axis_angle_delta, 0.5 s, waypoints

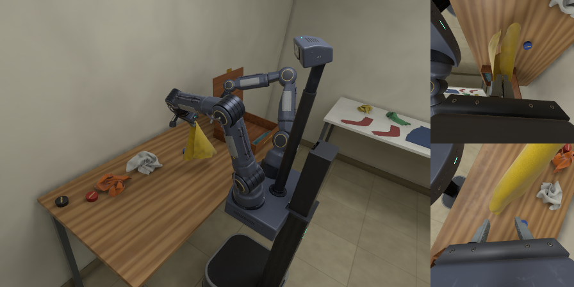R 445 -100 280, -2 43 -90, 85 49 21, 55. L 454 112 354, 1 -60 -80, 100 1 0, 2. Base. Camera -261 1013 1006, 44 -71 -55, -80 -59 11

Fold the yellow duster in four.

right position: -0.1 -1.2 -2.9; rotation: 0.80 0.42 -0.42 16.4
left position: -0.2 -1.4 2.0; rotation: 1.00 0.04 0.01 7.9; gripper: 0.0
base: 0.0 0.0 0.0
